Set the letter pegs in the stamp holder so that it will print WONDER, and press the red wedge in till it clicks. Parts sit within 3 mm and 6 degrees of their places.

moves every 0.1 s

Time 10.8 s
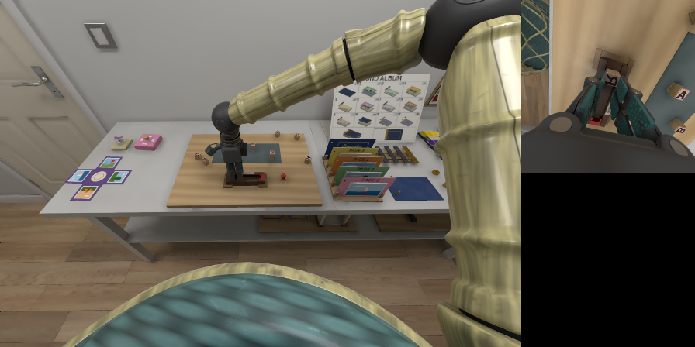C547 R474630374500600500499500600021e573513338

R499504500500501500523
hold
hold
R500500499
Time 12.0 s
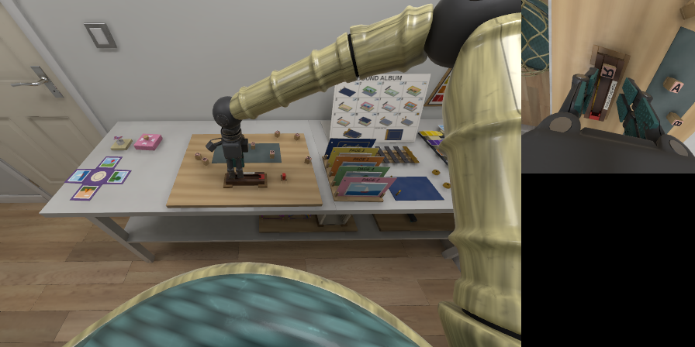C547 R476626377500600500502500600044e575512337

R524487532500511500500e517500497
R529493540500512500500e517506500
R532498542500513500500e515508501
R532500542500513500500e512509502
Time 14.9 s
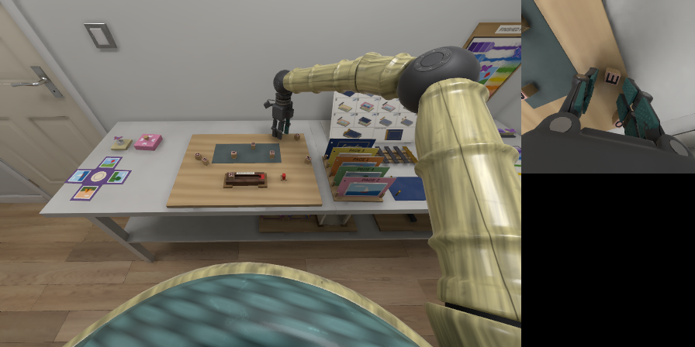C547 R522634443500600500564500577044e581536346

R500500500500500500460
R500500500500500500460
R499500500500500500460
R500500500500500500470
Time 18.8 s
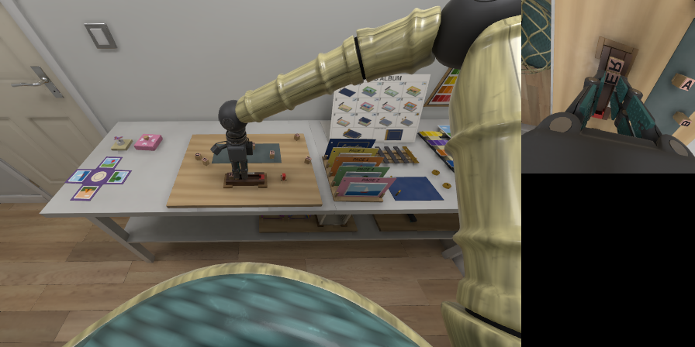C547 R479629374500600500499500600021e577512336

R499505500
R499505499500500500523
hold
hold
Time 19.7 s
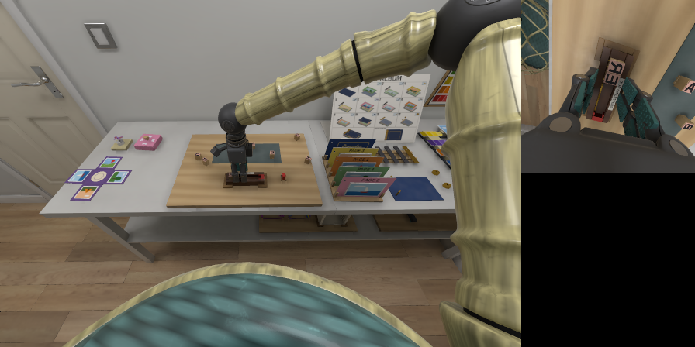C547 R479630374500600500499500600044e578514337

Re516526509
Re516528509
Re516529508
Re515530508
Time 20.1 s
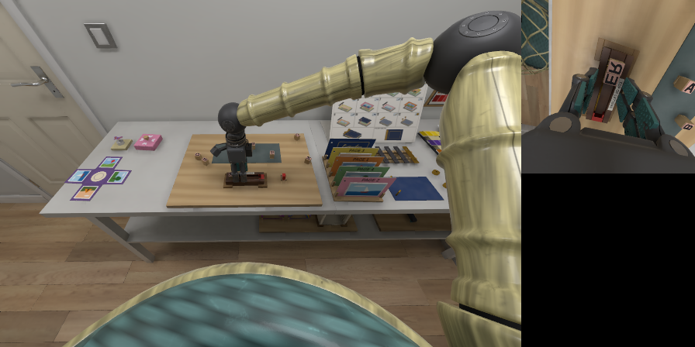C547 R479630374500600499499501600044e585525341

Re513529507
Re512529506
Re511532506
R499500500e510533506
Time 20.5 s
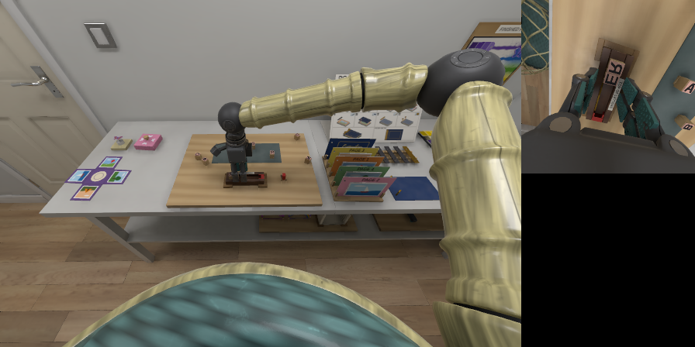C547 R479630374500600499499501600044e591538344

Re510532505
Re508534505
R498496500501501499500e503525504
R496488501501503499500e499505501
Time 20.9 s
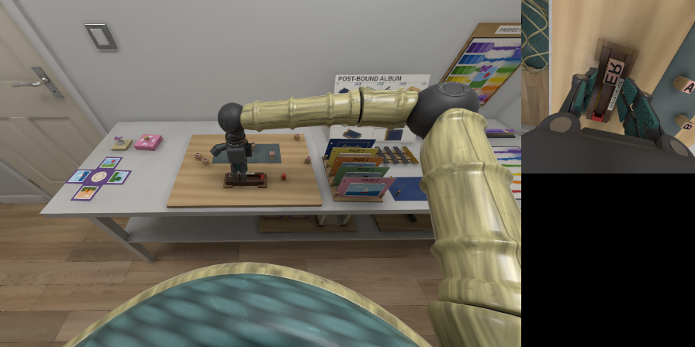C547 R479630374500600500500500600044e594552346

R489483504500509500500e492492501
R481486508500519500500e481490504
R474490513501526500500e474491506
R469495515501529500500e469495507
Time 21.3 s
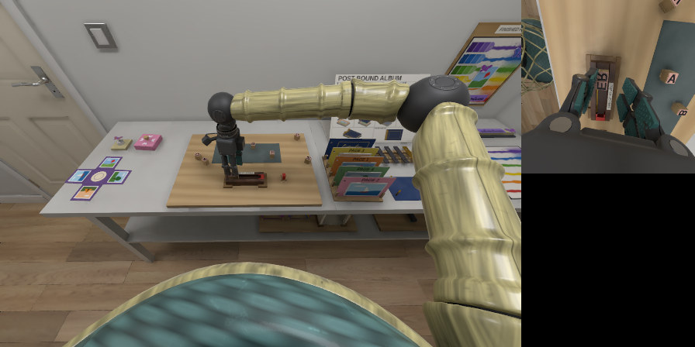C547 R471624378500600500526500597044e586548347

R468497515500530500500e466497507
R468499515500531501500e466497506
R468500515501531501500e466496505
R468500515501530500500e466497504
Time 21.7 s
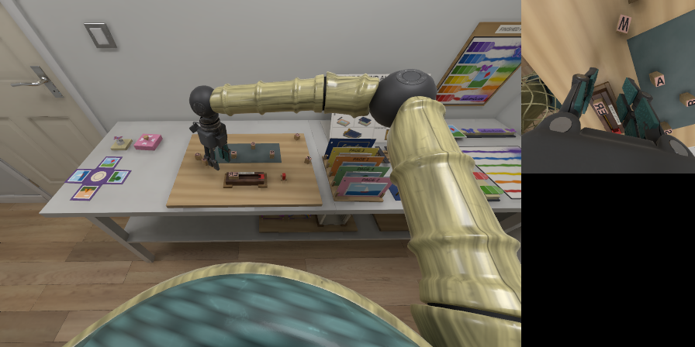C547 R457623384500600499567501574044e571547350

R468500515501530500500e465498503
R468500515501531500500e465499502
R468500515501531500500e465500501
R468500515502530500500e464503501
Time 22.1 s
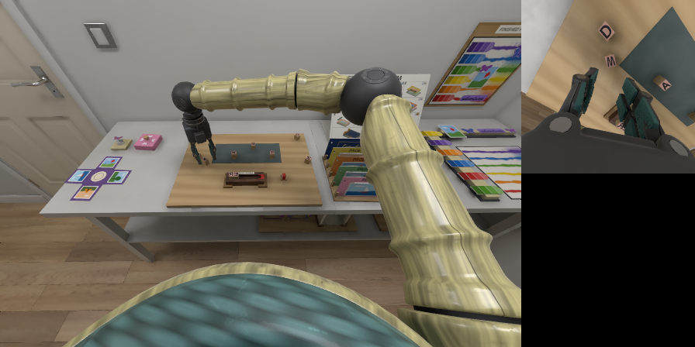C547 R443623391500600499593500536044e555547351

R470502514502529501500e469509501
R474504512501525501500e473509500
R480505510501520501500e477507500
R486507506501513500500
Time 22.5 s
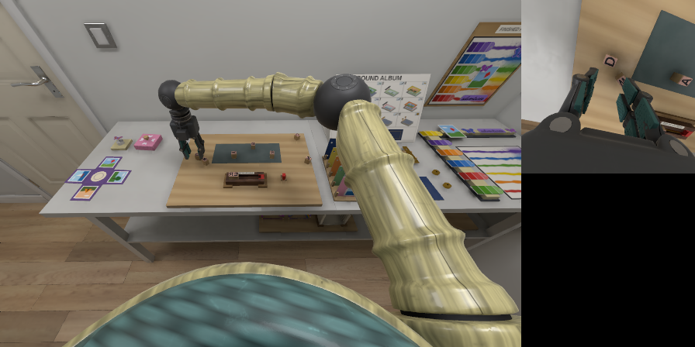C547 R431625397500600499600500498044e542550351

R493508503501506500500
R498506501
hold
hold
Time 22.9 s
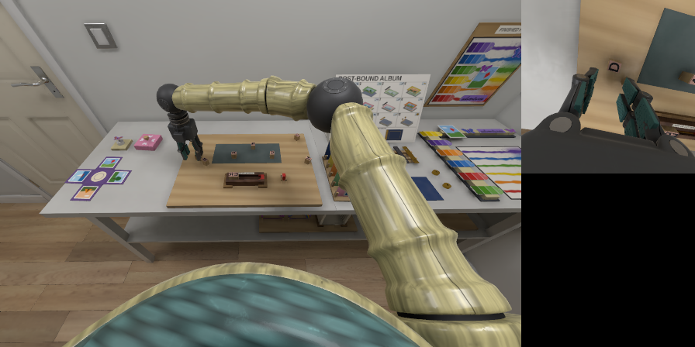C547 R429627398500600500600500492044e539551351

R500500500500500500500
hold
hold
R500500501496500501488
R501500502491500501500
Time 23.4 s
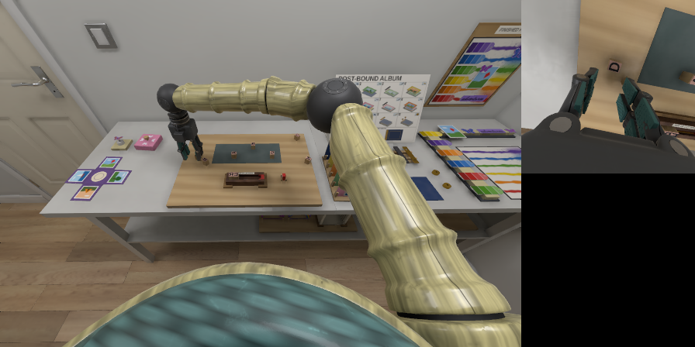C547 R429627398500600498600500492044e539552352

R501500504487500501500
R500500505484500501500e486523501
R500500506480500501500e478530500
R501501507478500501500
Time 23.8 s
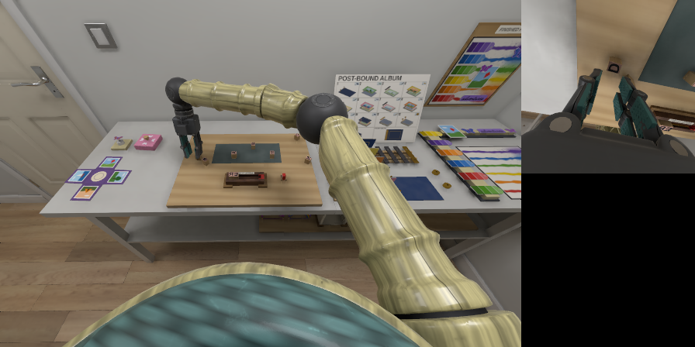C547 R430627400498596473600500492032e533562352

R501503506483500501500
R500505502492500501500
R500503499497500500500
hold
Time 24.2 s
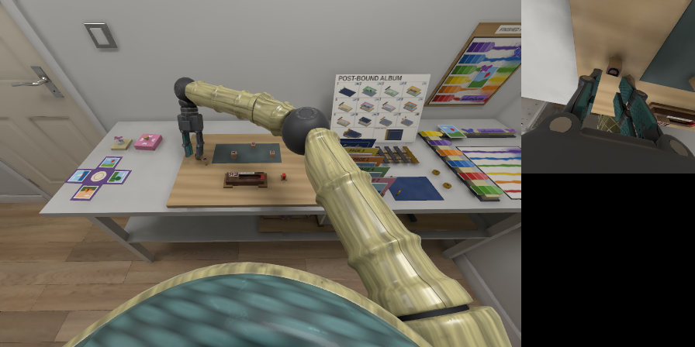C547 R430629402497591458600500493032e526568351

hold
hold
R500501501
R501503501
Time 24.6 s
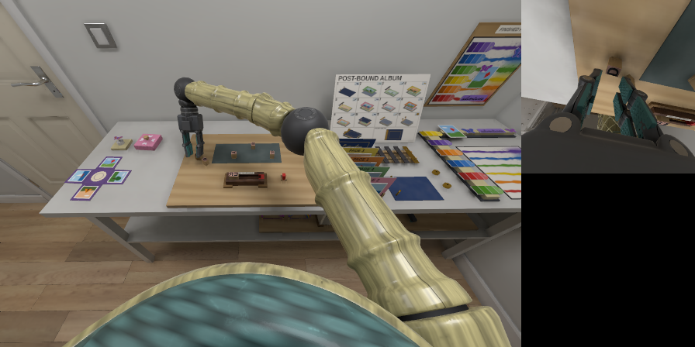C547 R430629402497591458600500492032e526568351

R501505501499500500500
R501505501
R500505500
R499503499
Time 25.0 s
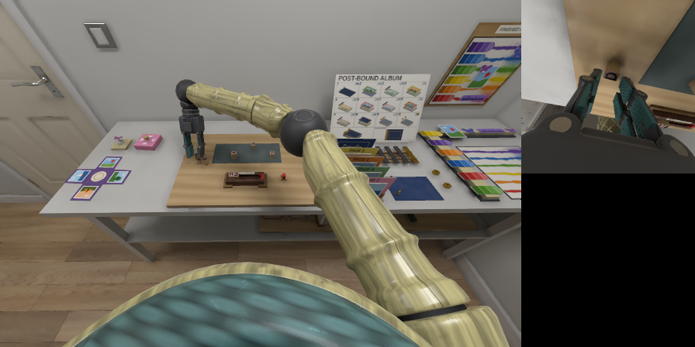C547 R431631402497590457600500492032e525569351

hold
R500500500500500500468
hold
hold
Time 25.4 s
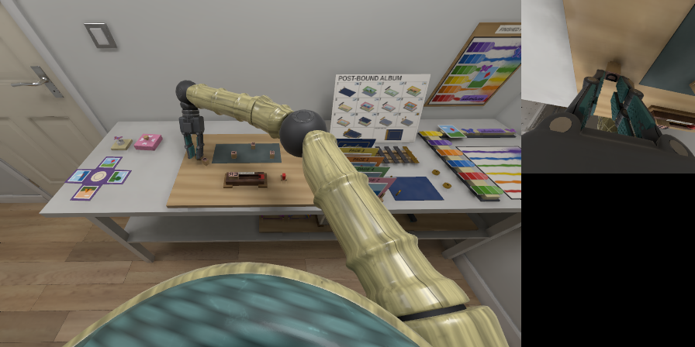C547 R431631402497590457600500492021e525570351

hold
hold
hold
R500489499
R501477499e502491501
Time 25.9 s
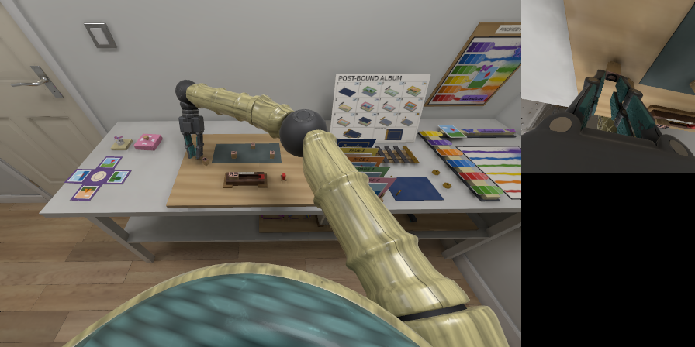C547 R431631402497590457600500492021e525569351

R505468497500497500500
R511467494500492500500
R522479489500483500500
R530493484499473500500
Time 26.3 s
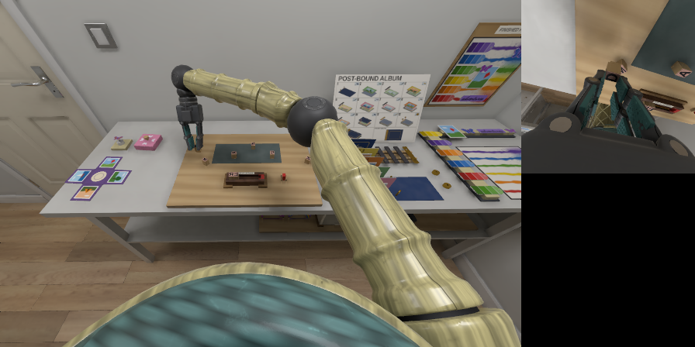C547 R436618399502591458600500506021e531561351

R534500482499469499500e521483502
R534500482499468499500e522477500
R535499482499468499500e523471498
R535499482499469499500e523473498
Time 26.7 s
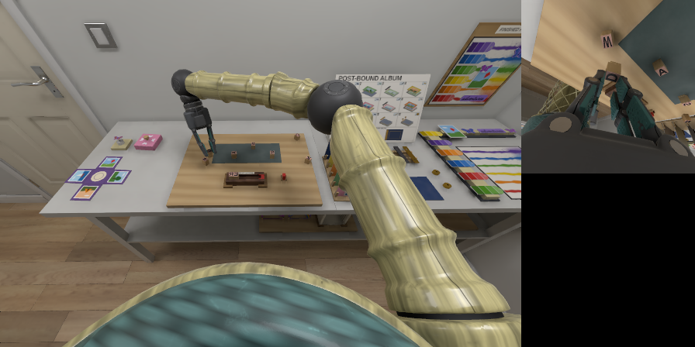C547 R451618391522591464586500552021e541551351

R535499483499469499500e523470496
R534500483499468499500e523468494
R534500482499468500500
R534500482499468500500
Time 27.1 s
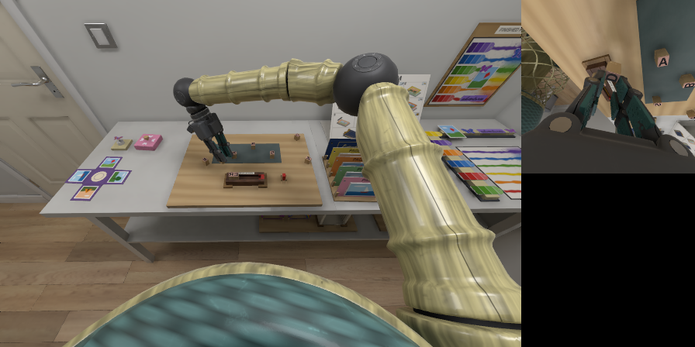C547 R464618384536590476557499582021e553539349

R534500483499469499500
R533500484499470499500e526470489
R528502485499474500500
R523504487499480500500
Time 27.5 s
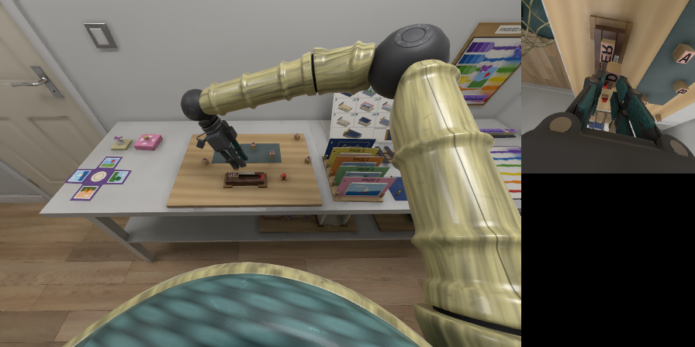C547 R478618377543590495514500599021e565528345

R514510493499489500500
R504514499
R499511500500499499500
R499506500
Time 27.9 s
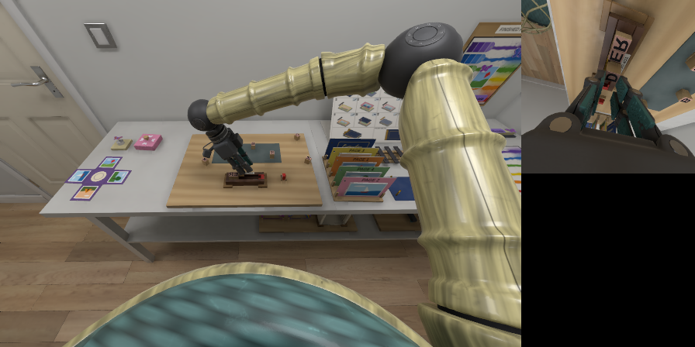C547 R483623374544590500499500600021e567528345

hold
R500500500
hold
hold
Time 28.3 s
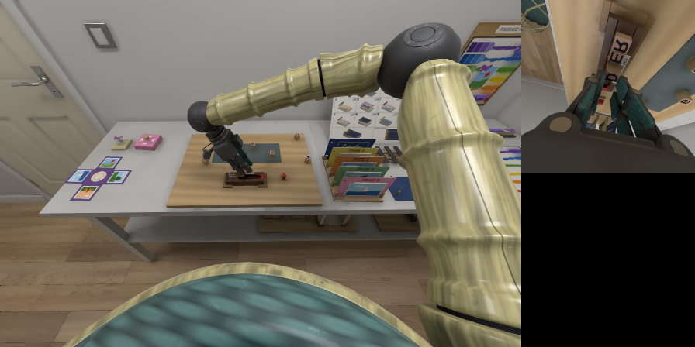C547 R483623374544590501499500600021e567528345

hold
R499502499
R498504498e501505502
R498505498
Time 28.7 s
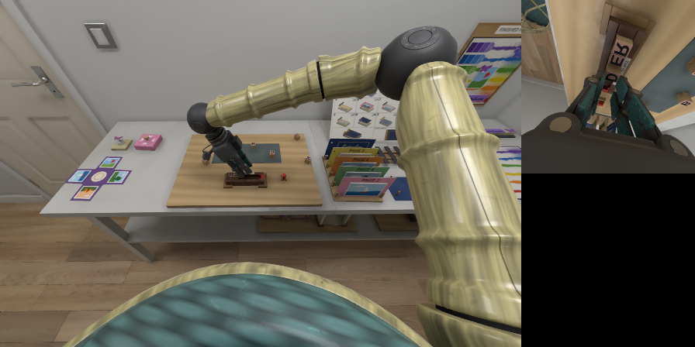C547 R483625374544590500499500600021e567529346

R499505500
R499505500
R499505500
R499505500
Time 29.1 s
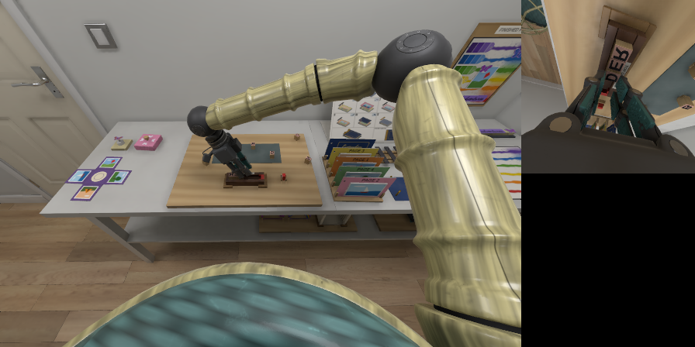C547 R482627374544590500499500600021e566531346

R499505500500500500523
hold
hold
hold
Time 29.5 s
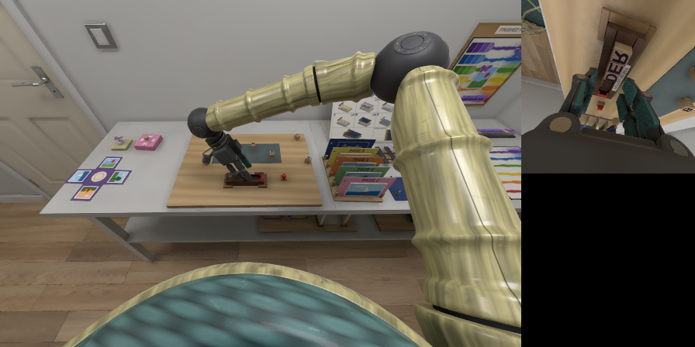C547 R482628374544590500499500600044e565531347

hold
hold
R505492502500499501500
R513486506500497502500e519493495
R525488511500492505500e535497494
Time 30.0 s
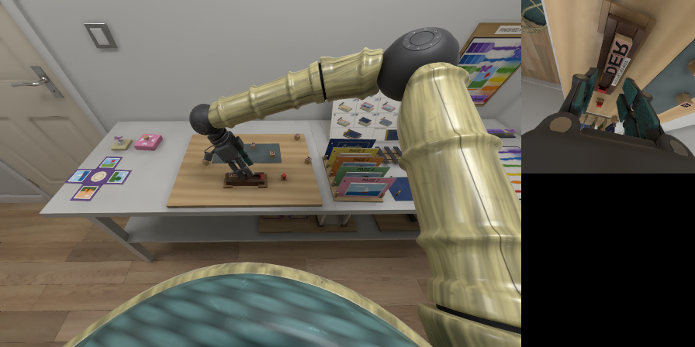C547 R484626375543590501497500600044e569529345

R536494516499487507500e548500491
R542497519498485508500e555504489
R544499520498484508500e558506486
R544500521498484508500e556508484
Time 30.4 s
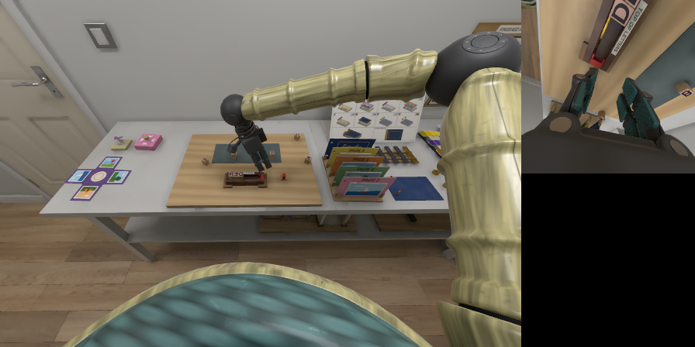C547 R502623383530595508475500597044e592530340

R544500520497484507500e554512483
R545500520496484507500e552513481
R545500520496484507500e548514480
R544500520496484507500e545517480
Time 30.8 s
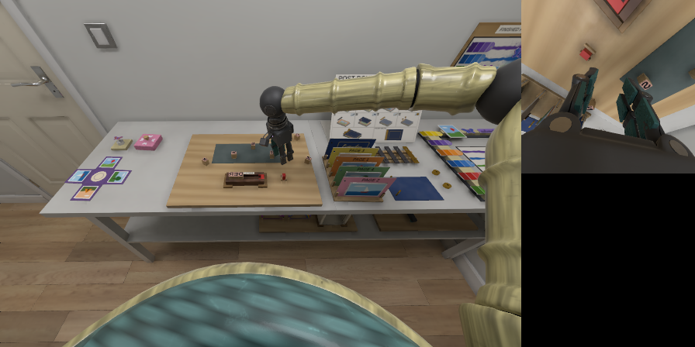C547 R522623392517598509452500588044e615536332

R544500520495483507500e540516480
R545501521495483507500e535516481
R544501520495484506500e531518483
R539503517495486505500
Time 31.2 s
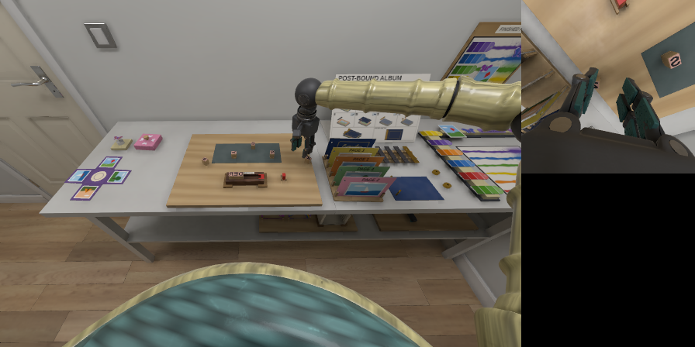C547 R542623402505600504431500573044e631544324

R532505515495488504500
R522507510497491503500
R513507506499495501500
R505506502
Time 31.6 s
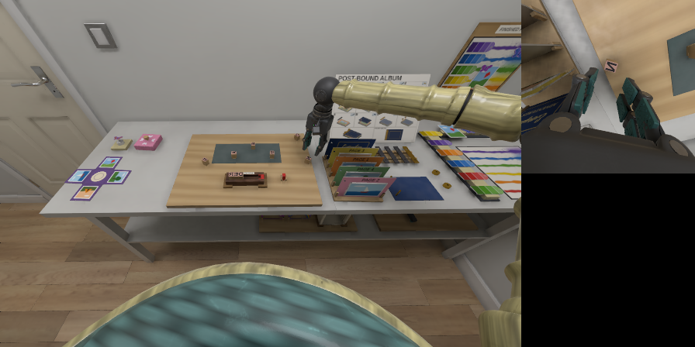C547 R553626406499600500422500562044e636548321

R500504501
R499502500
hold
hold
hold
